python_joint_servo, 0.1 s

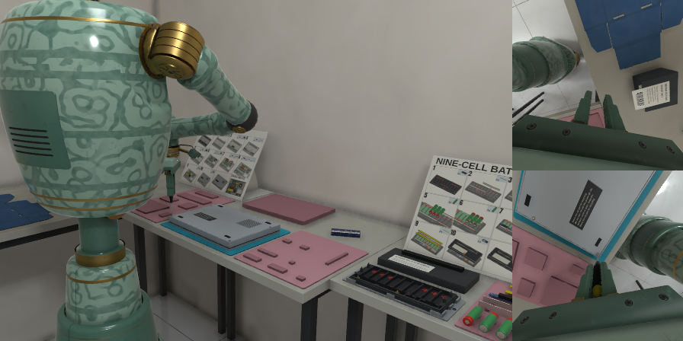R joints 61 9 -96 93 87 -98 4, 335 17 115, 1 -1 -100, -91 -40 -1, 12. L joints 42 90 -71 131 90 -79 18, 264 387 199, 1 0 -100, 76 64 1, 22. Torso joints 467. Base. Camera -785 -831 506, 88 42 -22, 43 -90 1
right.servo_j([1.063, 0.163, -1.682, 1.628, 1.526, -1.712, 0.076])
right.gripper.move(0.012)
left.servo_j([0.732, 1.564, -1.242, 2.281, 1.567, -1.373, 0.319])
left.gripper.move(0.022)
torso.move(0.467)
base.move(0.000, 0.000, 0.000)

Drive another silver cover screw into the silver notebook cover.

right.servo_j([1.054, 0.163, -1.678, 1.629, 1.517, -1.720, 0.621])
right.gripper.move(0.000)
left.servo_j([0.732, 1.564, -1.241, 2.281, 1.568, -1.373, 0.318])
